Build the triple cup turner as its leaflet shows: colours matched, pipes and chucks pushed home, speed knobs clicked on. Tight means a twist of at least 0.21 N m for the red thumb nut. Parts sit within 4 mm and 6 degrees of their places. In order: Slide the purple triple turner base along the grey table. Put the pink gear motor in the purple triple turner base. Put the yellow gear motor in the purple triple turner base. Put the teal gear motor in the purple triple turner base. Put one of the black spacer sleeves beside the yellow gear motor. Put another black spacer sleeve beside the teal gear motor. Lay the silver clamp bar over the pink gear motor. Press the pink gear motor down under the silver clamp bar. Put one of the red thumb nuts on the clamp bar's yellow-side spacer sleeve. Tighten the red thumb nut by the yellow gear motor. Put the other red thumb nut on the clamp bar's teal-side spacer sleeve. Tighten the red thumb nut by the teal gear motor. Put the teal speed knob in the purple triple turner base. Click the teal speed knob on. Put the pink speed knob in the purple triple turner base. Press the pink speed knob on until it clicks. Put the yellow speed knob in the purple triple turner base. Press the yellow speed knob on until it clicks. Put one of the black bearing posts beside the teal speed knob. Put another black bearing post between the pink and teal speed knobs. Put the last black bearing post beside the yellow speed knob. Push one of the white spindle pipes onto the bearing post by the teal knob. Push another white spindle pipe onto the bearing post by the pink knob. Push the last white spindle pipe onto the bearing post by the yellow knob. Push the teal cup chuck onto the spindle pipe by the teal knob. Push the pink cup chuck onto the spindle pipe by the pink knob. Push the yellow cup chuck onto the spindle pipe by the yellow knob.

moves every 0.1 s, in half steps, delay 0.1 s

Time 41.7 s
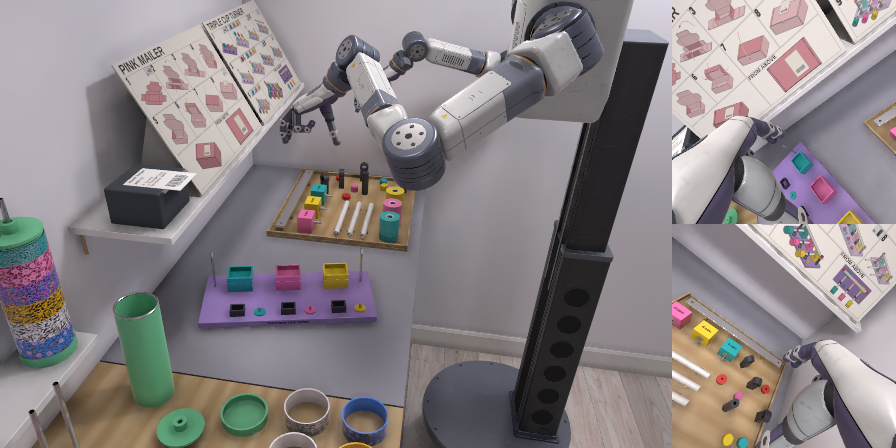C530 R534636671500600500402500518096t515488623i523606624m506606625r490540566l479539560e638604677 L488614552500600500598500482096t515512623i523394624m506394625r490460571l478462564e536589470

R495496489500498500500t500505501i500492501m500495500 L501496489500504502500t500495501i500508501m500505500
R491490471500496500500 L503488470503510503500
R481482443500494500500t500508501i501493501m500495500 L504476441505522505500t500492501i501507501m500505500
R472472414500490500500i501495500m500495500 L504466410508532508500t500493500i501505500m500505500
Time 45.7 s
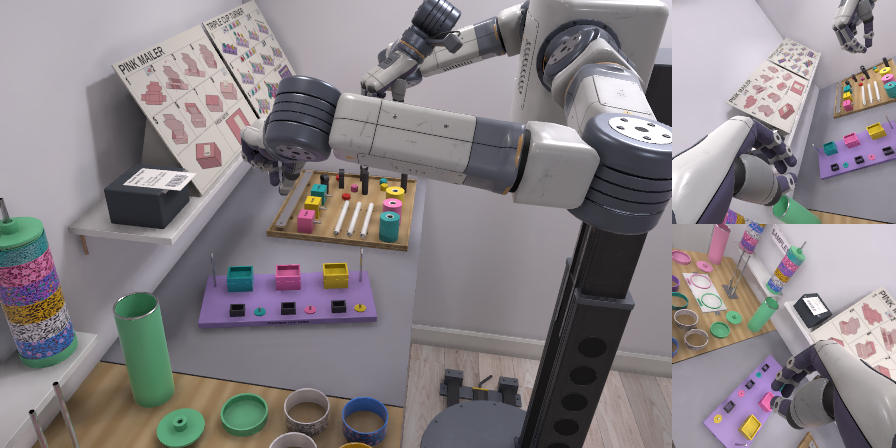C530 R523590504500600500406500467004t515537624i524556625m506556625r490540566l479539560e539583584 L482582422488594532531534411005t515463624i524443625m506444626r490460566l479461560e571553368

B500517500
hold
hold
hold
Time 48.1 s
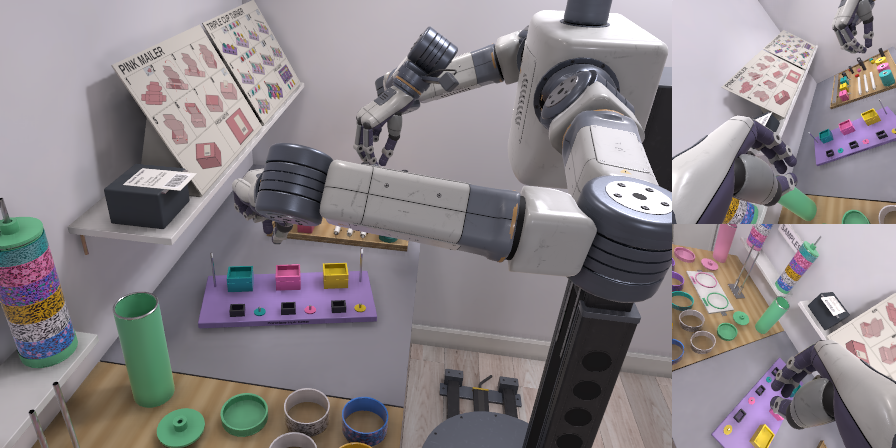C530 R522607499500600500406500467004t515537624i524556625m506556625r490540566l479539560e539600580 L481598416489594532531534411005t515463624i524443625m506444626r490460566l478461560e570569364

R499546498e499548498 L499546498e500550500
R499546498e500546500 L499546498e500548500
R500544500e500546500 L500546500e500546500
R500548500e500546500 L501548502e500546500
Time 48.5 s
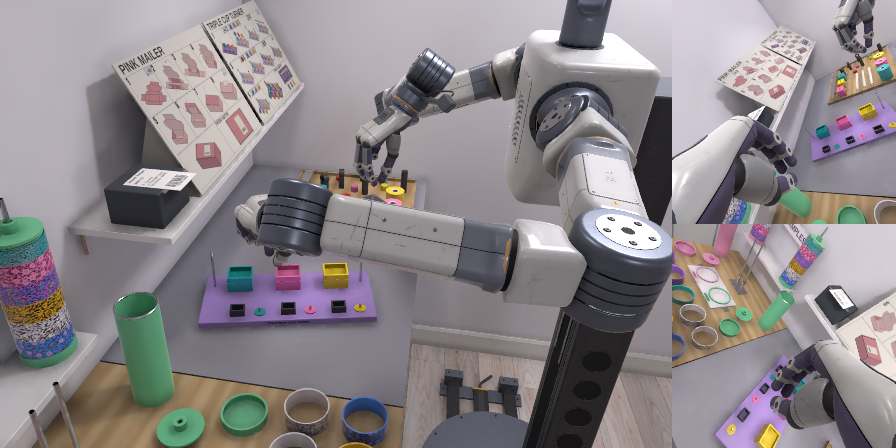C530 R522616499500600500406500467004t515537624i524556625m506556625r490540566l479539560e539609580 L481607416488594532531534411005t515463624i524443625m506444626r490460566l478461560e570578364

R500546500e500546500 L500546502e500546500
R500546500e500544500 L500544500e500544500
R500544500e500544500 L500544500e500544500
R500544500e500544500 L499544498e500544500
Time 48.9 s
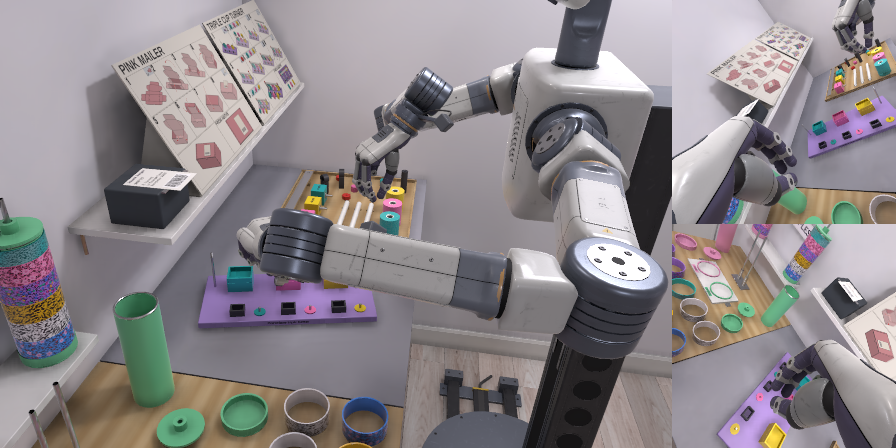C530 R522624499500600500406500467004t515537624i524556625m506556625r490540566l479539560e539617580 L481616416489594532531534411005t515463624i524443625m506444626r490460566l478461560e570586364

R500544500e500544500 L500544500e500544500
R500544500e500544500 L500544500e500544500
R500544500e500546500 L500546500e500544500
R500546500e500546500 L500546500e500546500
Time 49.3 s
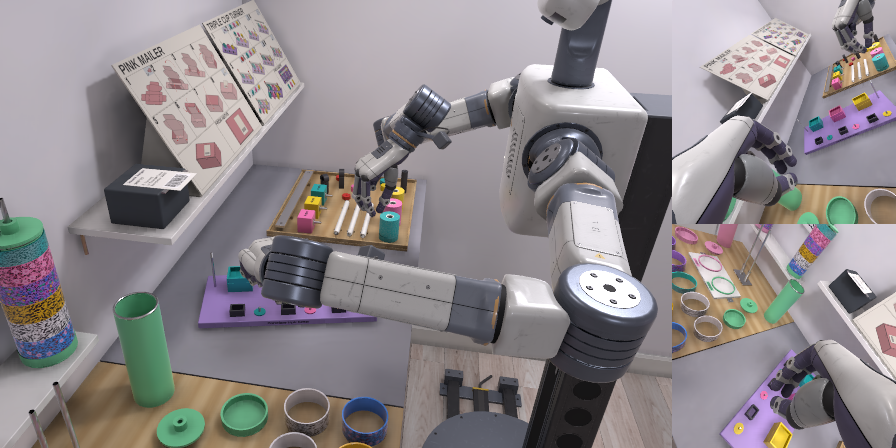C530 R522633499500600500406500467004t515537624i524556625m506556625r490540566l479539560e539625580 L481624416488594532531534411005t515463624i524443625m506444626r490460566l478461560e570594364

R500546500e500546500 L500544500e500546500
R500544500e500544500 L500544500e500546500
R500544500e500544500 L500544500e500544500
R500544500e500544500 L500546500e500544500
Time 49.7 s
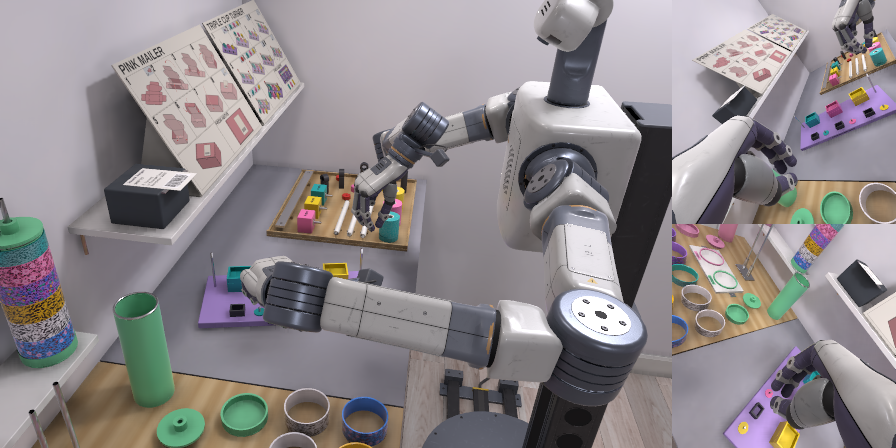C530 R522641499500600500406500467004t515537624i524556625m506556625r490540566l479539560e539634580 L481632416488594532531534411005t515463624i524443625m506444626r490460566l478461560e570603364

R500544500e500544500 L500544500e500544500
R500544500e500544500 L500544500e500546500
R500542500e500544500 L500542500e500544500
R500542500e500542500 L500542500e500544500
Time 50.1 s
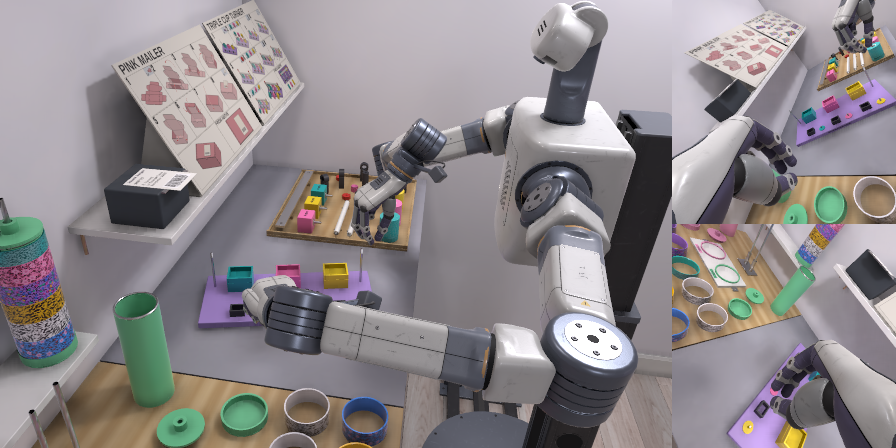C530 R522649499500600500406500467004t515537624i524556625m506556625r490540566l479539560e539642580 L481641416488594532531534411005t515463624i524443625m506444626r490460566l478461560e570611364

R500540500e498542500 L500540500e500542500
R500546500e500544500 L500546500e500544500
R500544500e500546500 L500544500e500544500
R500544500e500544500 L500544500e500544500
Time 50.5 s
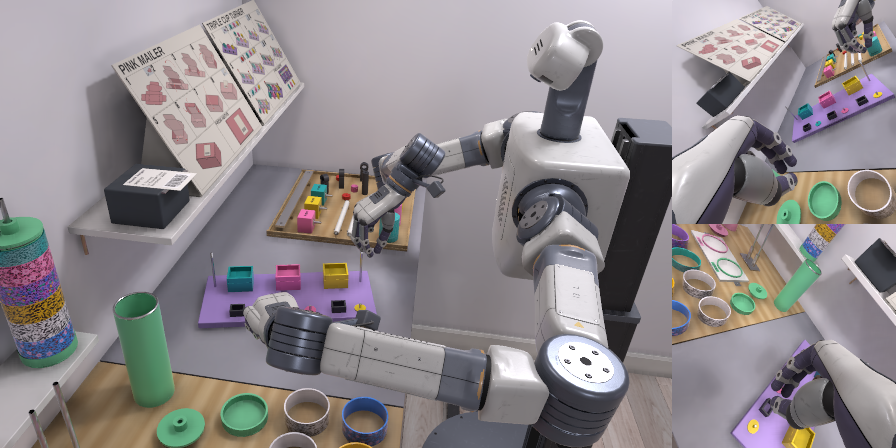C530 R522658499500600500406500467004t515537624i524556625m506556625r490540566l479539560e539650580 L481649416488594532531534411005t515463624i524443625m506444626r490460566l478461560e570620364

R500542500e500544500 L500544500e500544500
R500542500e500542500 L500542500e500544500
R500542500e500542500 L500542500e500542500
R500542500e500542500 L500542500e500542500
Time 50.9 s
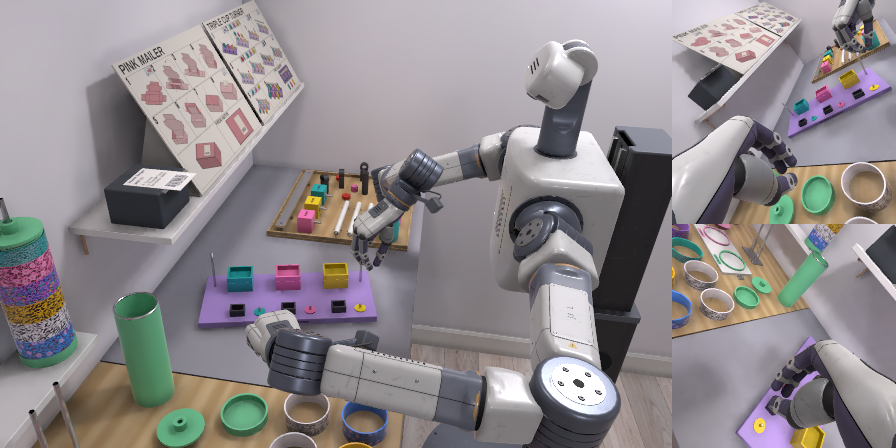C530 R522666499500600500406500467004t515537624i524556625m506556625r490540566l479539560e539658580 L481657416488594532531534411005t515463624i524443625m506444626r490460566l478461560e570628364

R500544500e500544500 L500544500e500542500
R500544500e500544500 L500544500e500544500
R500538500e498540499 L500538500e500544500
R500532500e495538497 L500532500e498546501
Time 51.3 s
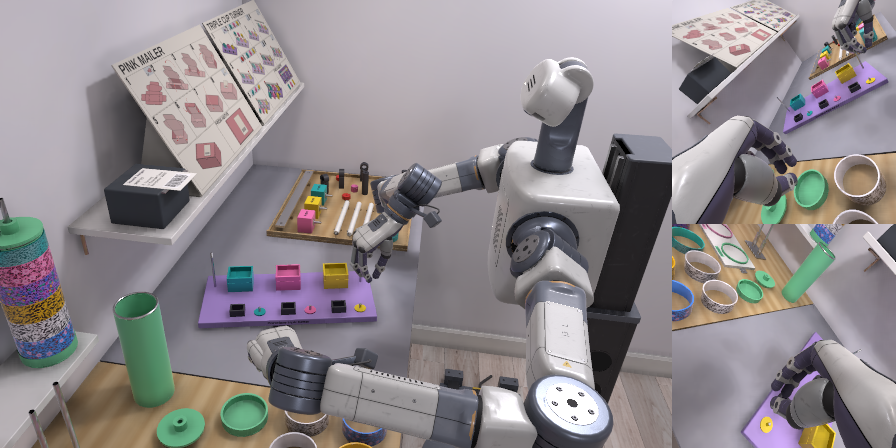C530 R522674499500600500406500467004t515537624i524556625m506556625r490540566l479539560e539667580 L481665416488594532531534411005t515463624i524443625m506444626r490460566l478461560e570636364

R500522500e495528497 L500524500e498536501
R500516500e498518499 L500516500e498522500
hold
hold
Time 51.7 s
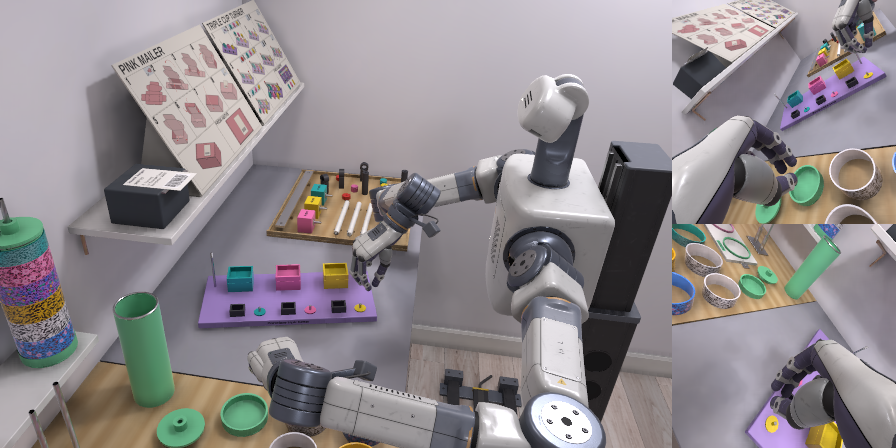C530 R522678499500600500406500467004t515537624i524556625m506556625r490540566l479539560e539670579 L481669416488594532532534411005t515463624i524443625m506444626r490460566l478461560e570641364

hold
hold
E497498
E479484
E449462
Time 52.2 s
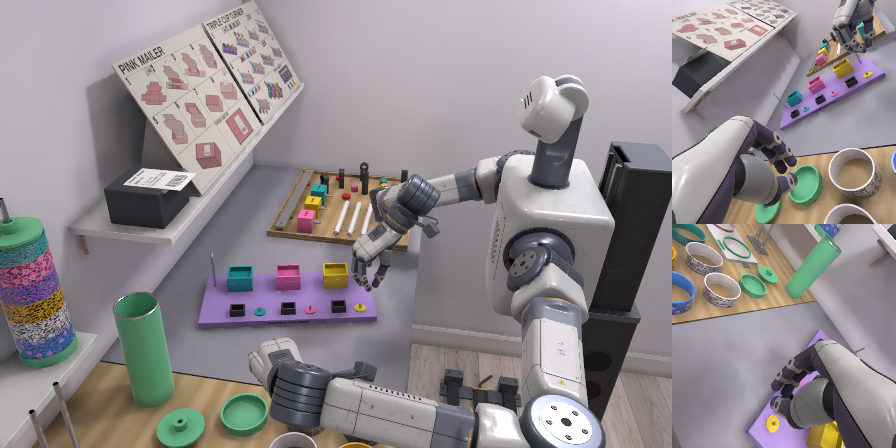C530 R522678499500600500406500467004t515537624i524556625m506556625r490540566l479539560e539670579 L481669416489594532531534411005t515463624i524443625m506444626r490460566l478461560e570641364

E421441
E409431
E419439
hold
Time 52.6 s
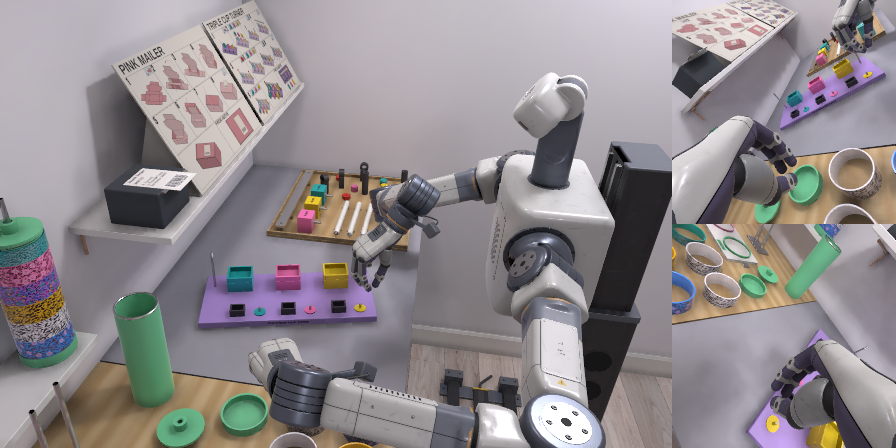C530 R522678499500600500406500467004t515537624i524556625m506556625r490540566l479539560e539670579 L481669416488594532531534411005t515463624i524443625m506444626r490460566l478461560e570641364

hold
hold
hold
hold
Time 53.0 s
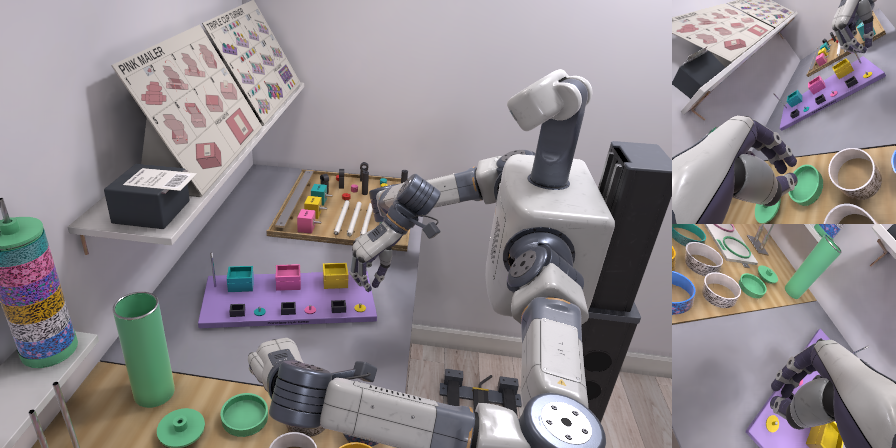C530 R522678499500600500406500467004t515537624i524556625m506556625r490540566l479539560e539670579 L481669416488594532531534411005t515463624i524443625m506444626r490460566l478461560e570641364

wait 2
R500514500e500494513
R500530500e502486524
R500552503e505480537
R501566504e512494540
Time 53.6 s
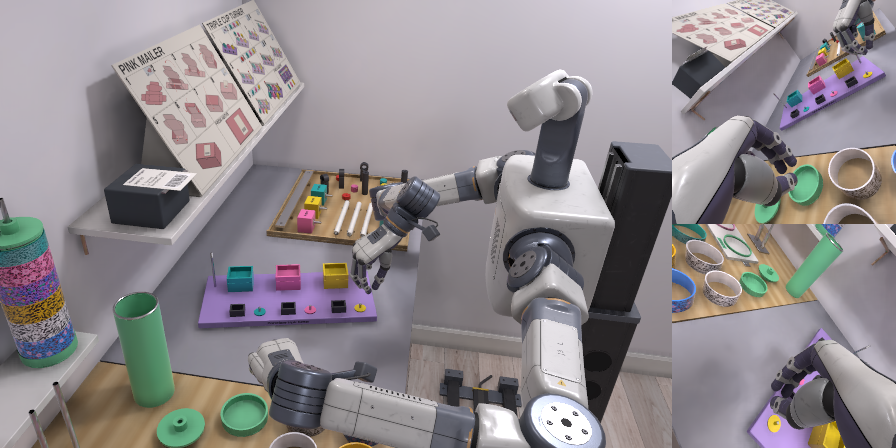C530 R522681499500600500406500467004t515537624i524556625m506556625r490540566l479539560e539668583 L481669416488594532531534411005t515463624i524443625m506444626r490460566l478461560e570641364

R501574504e517514530
R501570502e521528519
R501556502
R500538500
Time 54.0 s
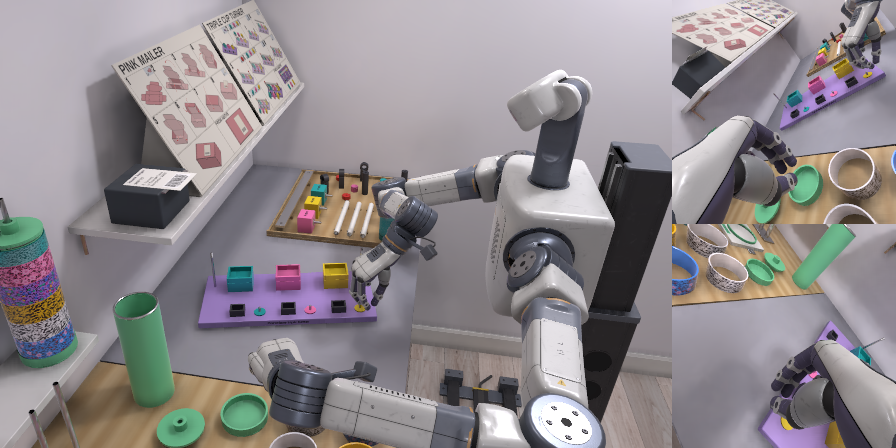C530 R523694499500600500406500467004t515537624i524556625m506556625r490540566l479539560e542672588 L481669416488594532531534411005t515463624i524443625m506444626r490460566l478461560e570641364

R500518500
hold
R500502500
hold
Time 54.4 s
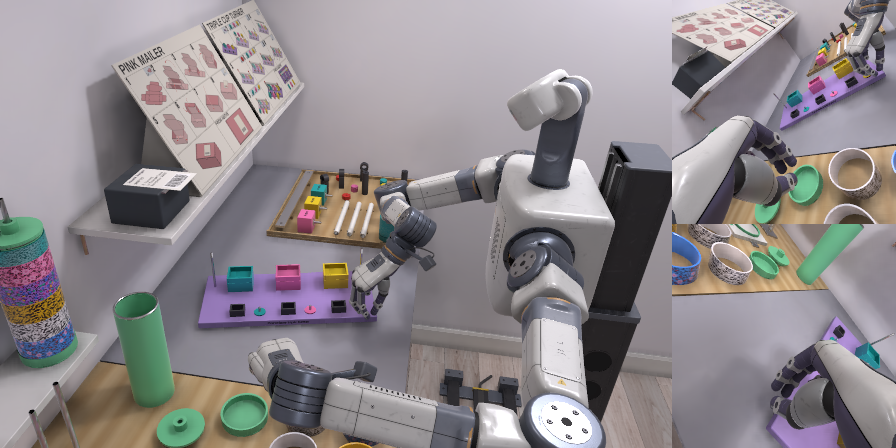C530 R523698499500600500406500467004t515537624i524556625m506556625r490540566l479539560e543673588 L481669416488594532531534411005t515463624i524443625m506444626r490460566l478461560e570641364

hold
R498518501
R498536501
R498552504
R499552508
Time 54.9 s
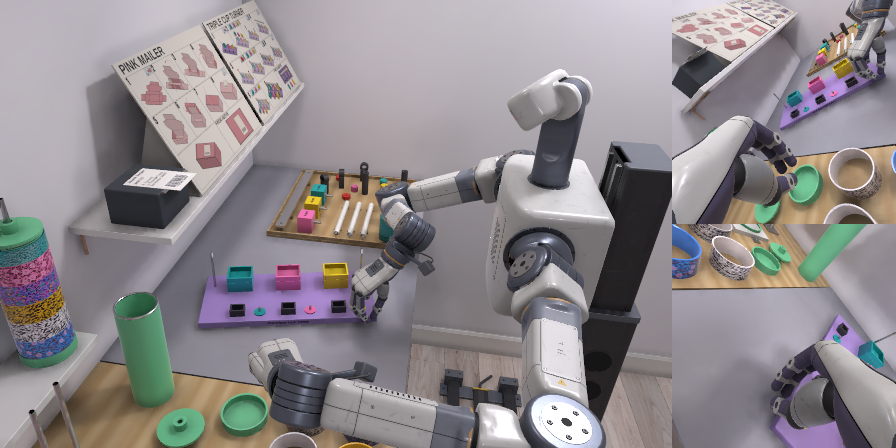C530 R522704500500600500406500467004t515537624i524556625m506556625r490540566l479539560e545676589 L481669416488594532531534411005t515463624i524443625m506444626r490460566l478461560e570641364

R500538518
R504526533499496498500
R497500505500500500500 L496498508
hold
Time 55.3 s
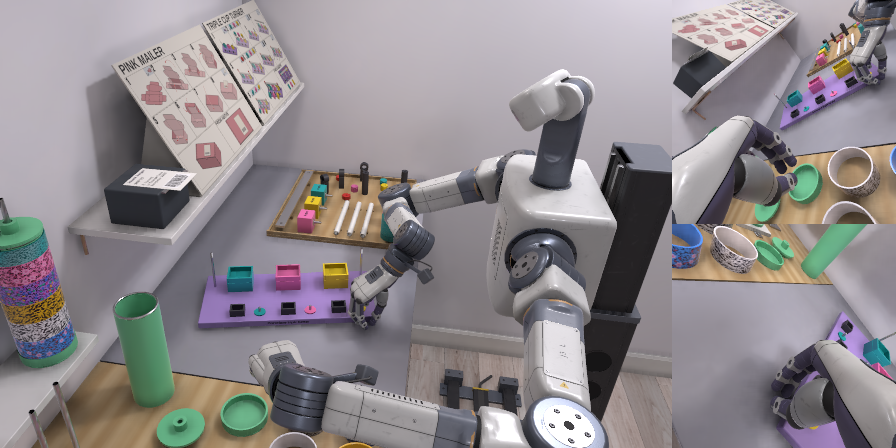C530 R522706500499600500406499467004t515537624i524556625m506556625r490540566l479539560e546677590 L481670416488594532531534412005t515463624i524443625m506444626r490460566l478461560e570640364

hold
R500502503499500498500
hold
R497502503500500500500e497494503
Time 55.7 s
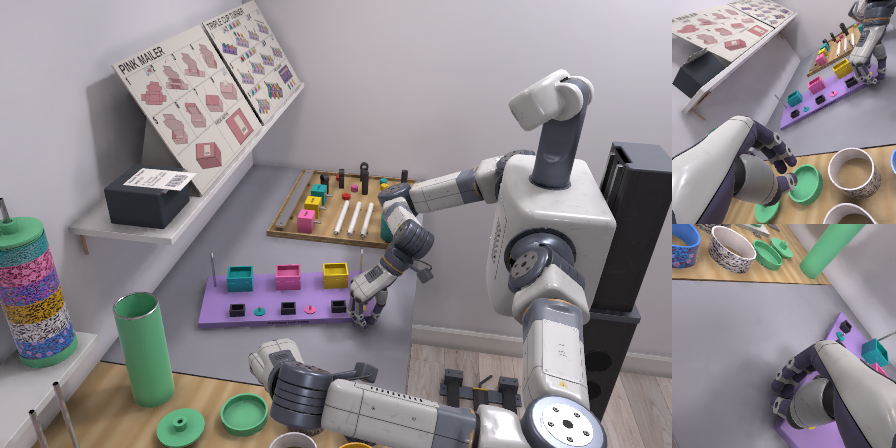C530 R521706500498600500406499467004t515537624i524556625m506556625r490540566l479539560e546676590 L481669416488594532531534411005t515463624i524443625m506444626r490460566l478461560e570641364

R498502501e491484502
Re488476505
R500498500e489474506
hold
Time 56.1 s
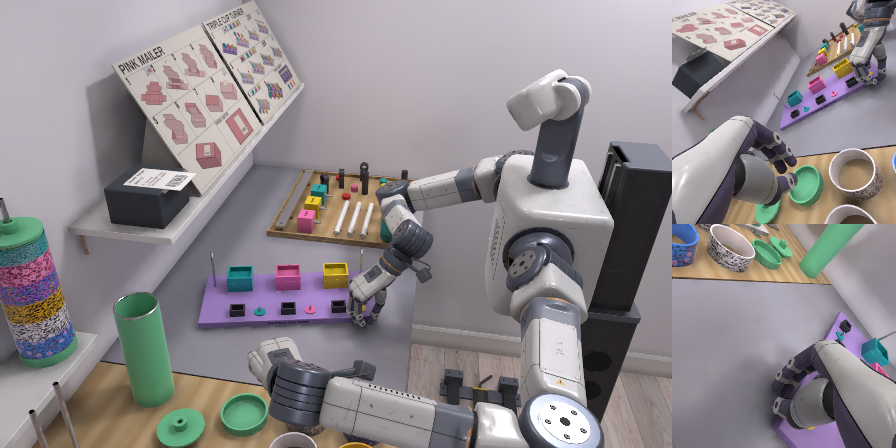C530 R521706500498600500406498467004t515537624i524556625m506556625r490540566l479539560e544673591 L481669416488594532531534411005t515463624i524443625m506444626r490460566l478461560e570641364

hold
hold
hold
Re497492503
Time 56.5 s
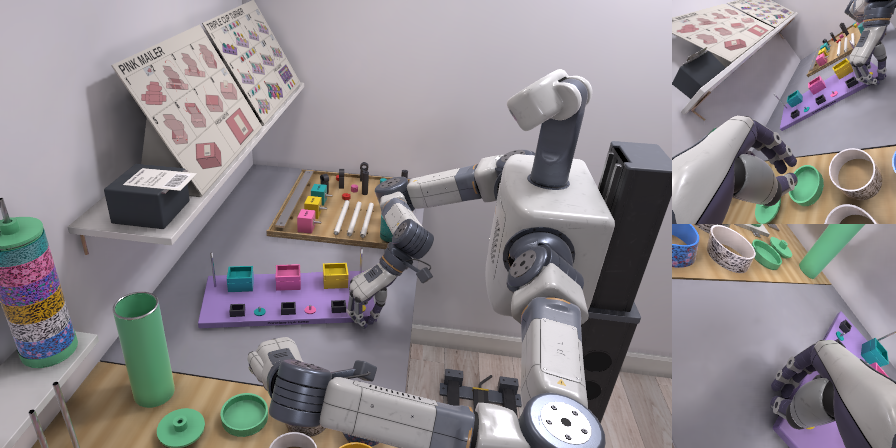C530 R521706500498600500406499467004t515537624i524556625m506556625r490540566l479539560e544672591 L481669416488594532531534411005t515463624i524443625m506444626r490460566l478461560e570641364

Re487466506
Re478440508
Re474424506
Re474418503
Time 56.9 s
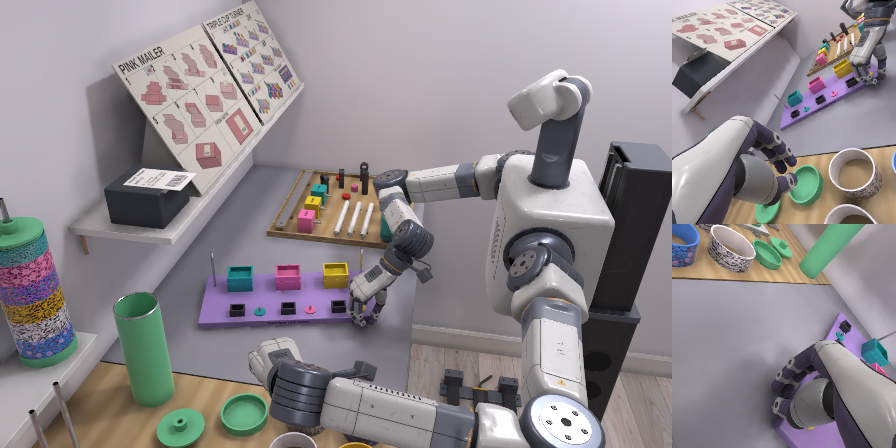C530 R521706500498600501406498467004t515537624i524556625m506556625r490540566l479539560e541663592 L481669416488594532531534411005t515463624i524443625m506444626r490460566l478461560e570641364

Re477420501
Re481422495
hold
Re493470495
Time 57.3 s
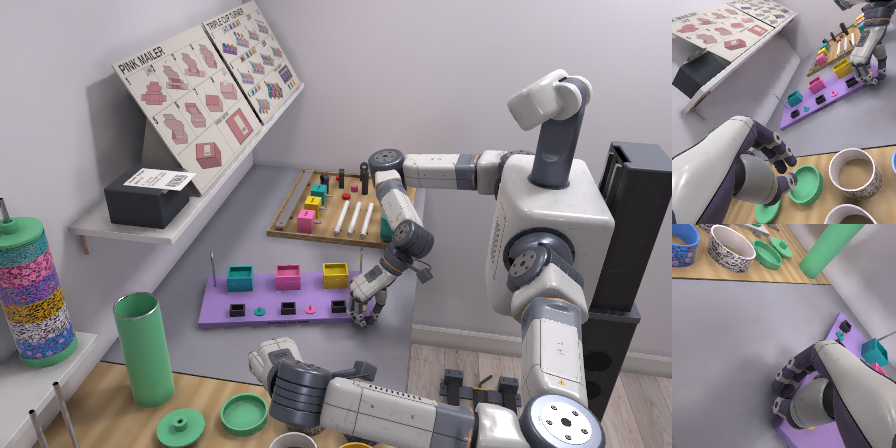C530 R521706500498600501406498467004t515537624i524556625m506556625r490540566l479539560e537650592 L481669416488594532531534411005t515463624i524443625m506444626r490460566l478461560e570641364

hold
hold
hold
R503508503499500498500
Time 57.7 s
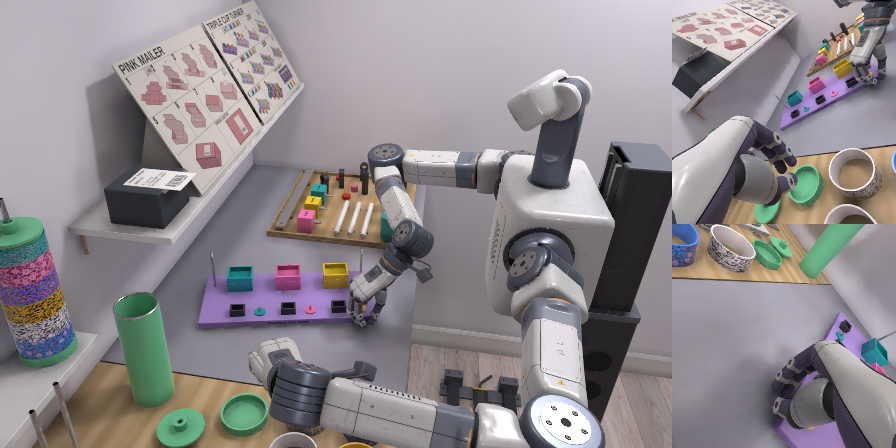C530 R521706500498600501406498467004t515537624i524556625m506556625r490540566l479539560e537648591 L481669416488594532531534411005t515463624i524443625m506444626r490460566l478461560e570641364

R506518508
R508518522499498498500
R506508536499494498500
R505500550500490500500
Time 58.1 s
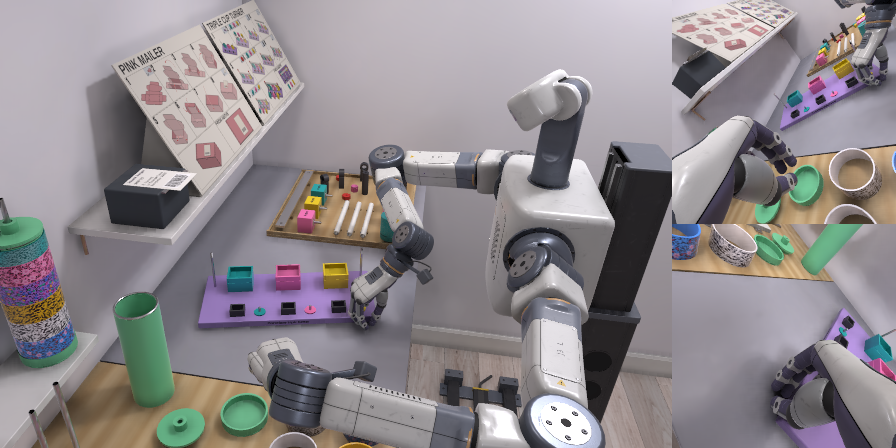C530 R523708503499600499406499465004t517538624i524556625m507558626r490540566l479539560e539650596 L481669416488594532531534411005t515463624i524443625m506444626r490460566l478461560e570641364

R503500560502488499500t498499500
R501502574503486500500
R497504582503486500500t494496501m498494498e553476581
R494504585501486502500t493495501m498492497e560476580
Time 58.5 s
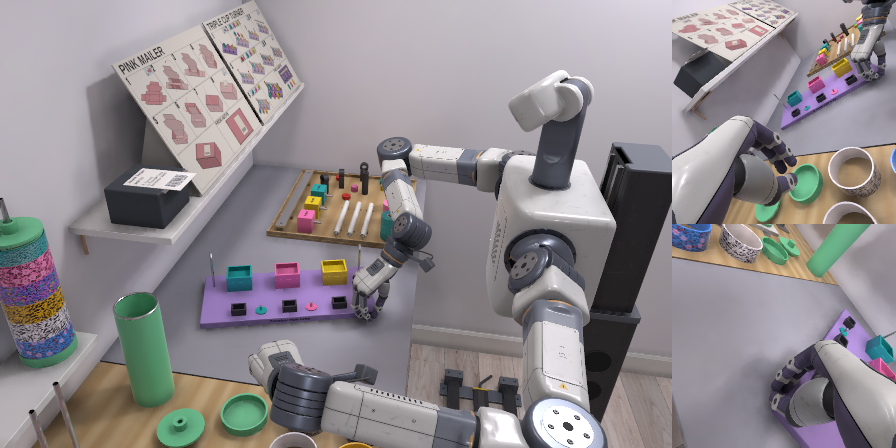C530 R524708512500600499410499455003t520541623i524556625m508562627r490540566l479539560e546648607 L481669416488594532531534412005t515463624i524443625m506444626r490460566l478461560e570641364

R492504582501484502500t492494501m498491496e564476575
R491504580503484500500t491494501m498490496e566476575
R491504580503484500500t491494501m497490496e565472563
R488504580503486500500t490494501m497490495e565476558
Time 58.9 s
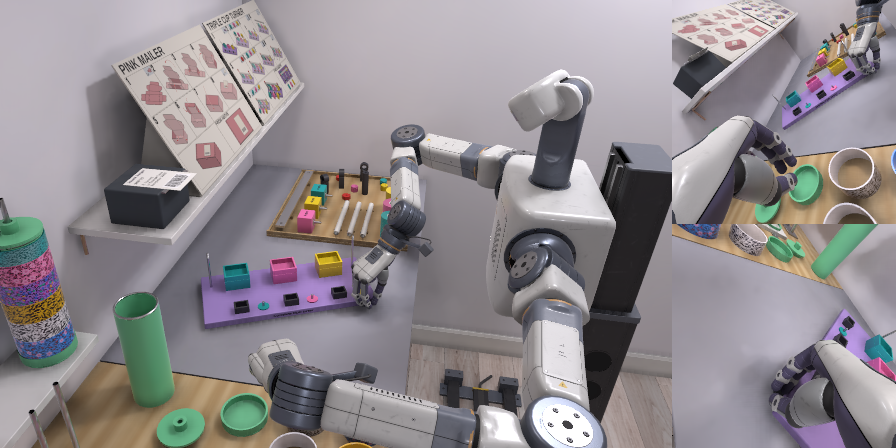C530 R525708524500600499416499445004t518539624i524556625m507560627r490540566l479539560e557643620 L481669416488594532531534412005t515463624i524443625m506444626r490460566l478461560e570641364

R486504581503484500500t490494501m498489495e567476554
R484502572503486500500t490494501e559476547
R487502560501490502500m499489495
R493502529501496502500
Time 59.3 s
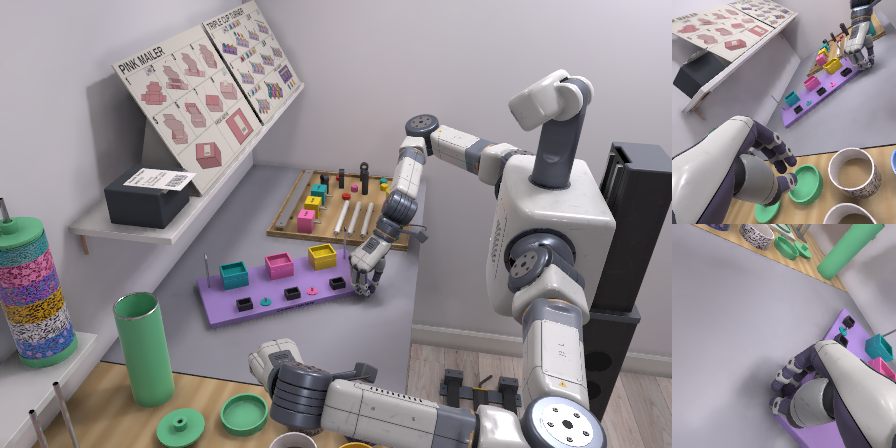C530 R524708534500600499422499437005t516537625i524556625m506558626r490540566l479539560e567639628 L481669416488594532531534411005t515463624i524443625m506444626r490460566l478461560e570641364

R501502502t491496500m499490495
R508494481m499490495
R511480473t494498499
R511458475t498500499m501502501
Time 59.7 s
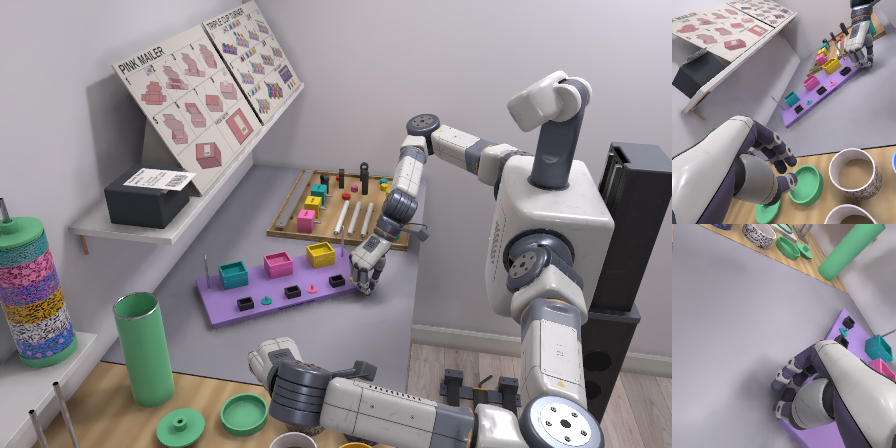C530 R525707533499600500422499437004t508533625i524556625m505548621r490540566l479539560e565639627 L481669417488594532531534411005t515463624i524443625m506444626r490460566l478461560e570641364

R507442484t505503500m501507504
R504442492t507504500m501508504
R502456496t506503500
R502476499 L500500500
